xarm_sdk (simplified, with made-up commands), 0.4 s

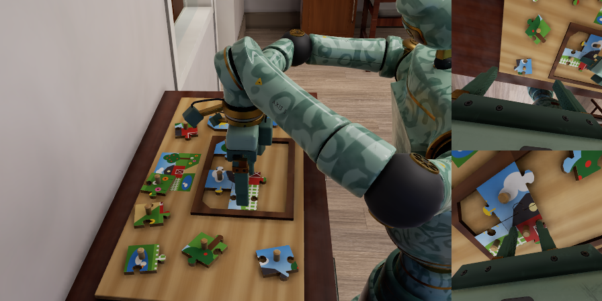R 504 33 956, 0 1 -100, -26 -96 -1, 38. L 475 286 1151, 0 0 -100, 0 -100 0, 110. Base. Camera 399 927 1655, 14 -81 -57, -99 -14 -5
right.set_servo_cartesian([504.3, 32.8, 956.4, -179.6, 0.2, -15.3])
right.set_gripper_position(292)
left.set_servo_cartesian([474.7, 285.8, 1151.1, 180.0, 0.1, 0.1])
left.set_gripper_position(850)
base.move(0.0, 0.0, 0.0)

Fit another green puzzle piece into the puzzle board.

right.set_servo_cartesian([520.8, 15.2, 998.6, -179.7, -0.6, -13.6])
left.set_servo_cartesian([474.6, 285.7, 1151.2, 180.0, 0.0, 0.1])
base.move(0.0, 0.1, 0.0)
